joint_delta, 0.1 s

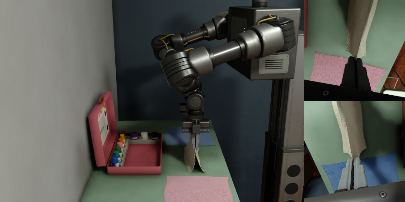R joints 76 5 -118 118 -70 -26 117, 315 -78 113, 0 0 -100, 100 -10 0, 2. L joints 78 15 -120 120 -66 -27 98, 336 134 113, 0 0 -100, -100 9 0, 2. Torso joints 938. Camera 575 1427 723, -5 -95 -30, -100 6 -2

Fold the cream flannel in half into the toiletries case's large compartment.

R524510516506493529495499 L524500515501489532502498
